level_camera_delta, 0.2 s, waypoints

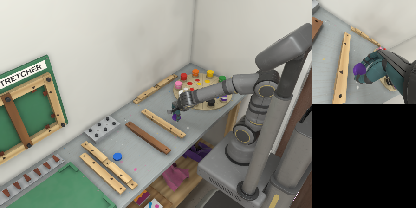R 90 939 994, -1 100 0, -22 0 98, 34, tips 13 15 104, 18 62 105, 4 61 105. Base. Camera 1019, -1 65 76, 100 1 0

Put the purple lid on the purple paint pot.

R549500544500519499485t501518496i499489498m500495499 B500500500
